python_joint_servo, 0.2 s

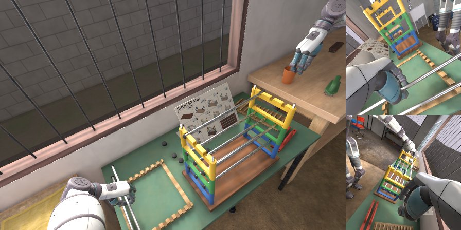R joints 66 69 -37 97 112 -91 -59, 590 -418 434, 0 0 -100, 8 100 0, 19, tips 22 38 153, 34 77 155, 9 78 154. L joints 74 59 -80 55 126 -75 -105, 665 544 106, 1 -3 -100, -3 100 -3, 8, tips 21 -44 153, 33 -72 155, 9 -72 154. Torso joints 542. Base. Camera 211 444 918, 68 -30 -67, -51 -85 -13
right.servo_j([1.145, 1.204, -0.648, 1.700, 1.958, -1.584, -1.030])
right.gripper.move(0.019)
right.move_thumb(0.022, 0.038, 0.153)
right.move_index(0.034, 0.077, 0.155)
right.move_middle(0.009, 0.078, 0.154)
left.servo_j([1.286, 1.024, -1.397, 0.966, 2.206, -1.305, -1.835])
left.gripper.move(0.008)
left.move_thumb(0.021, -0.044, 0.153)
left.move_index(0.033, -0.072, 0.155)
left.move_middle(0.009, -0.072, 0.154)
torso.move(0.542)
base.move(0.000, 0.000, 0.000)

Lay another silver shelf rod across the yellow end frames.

right.servo_j([1.147, 1.204, -0.648, 1.700, 1.957, -1.584, -1.030])
left.servo_j([1.344, 1.100, -1.389, 1.083, 2.201, -1.298, -1.697])
left.gripper.move(0.000)
left.move_thumb(0.022, -0.054, 0.150)
left.move_index(0.032, -0.066, 0.153)
left.move_middle(0.008, -0.067, 0.152)
